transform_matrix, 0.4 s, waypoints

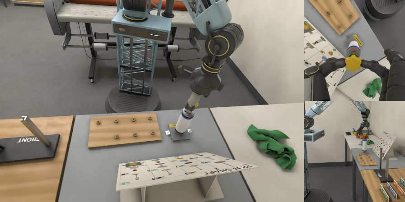R 644 365 236, 0 0 -100, -91 42 0, 35, tips 0 -34 158, 30 94 176, 0 25 159, -30 95 176. Base. Camera 1073 194 701, -66 0 -75, -13 99 11
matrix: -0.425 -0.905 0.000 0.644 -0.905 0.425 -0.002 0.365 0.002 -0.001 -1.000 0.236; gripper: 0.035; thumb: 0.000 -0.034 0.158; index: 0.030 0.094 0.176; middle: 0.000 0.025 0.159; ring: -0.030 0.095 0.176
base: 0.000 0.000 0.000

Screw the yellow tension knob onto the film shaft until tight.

matrix: -0.942 -0.335 0.000 0.645 -0.335 0.942 -0.001 0.367 0.000 -0.001 -1.000 0.233; gripper: 0.021; thumb: 0.000 -0.027 0.155; middle: 0.000 0.013 0.155; ring: -0.030 0.094 0.176
